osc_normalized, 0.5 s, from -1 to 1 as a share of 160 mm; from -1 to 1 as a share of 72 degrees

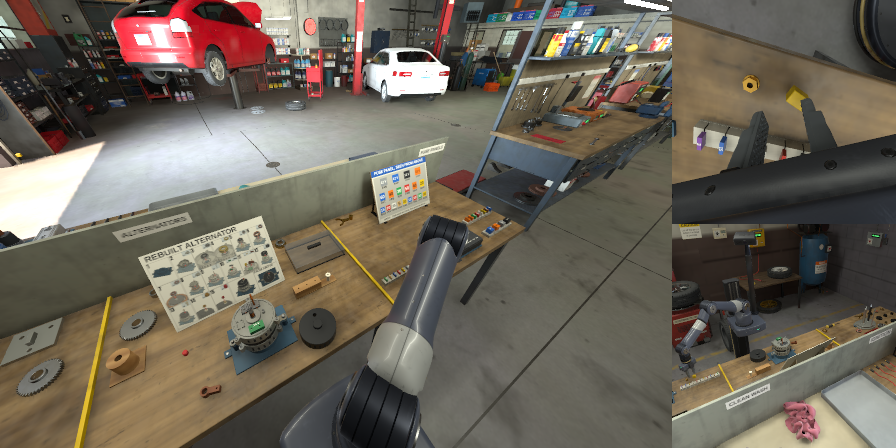R 362 -546 50, -1 0 -100, -55 83 1, 37. Base. Camera 15 108 821, 67 -39 -63, -50 -87 0

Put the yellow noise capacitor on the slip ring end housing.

[0.005, 0.013, 0.001, 0.000, 0.000, 0.000, 0.34, 0.000, 0.000, 0.000]
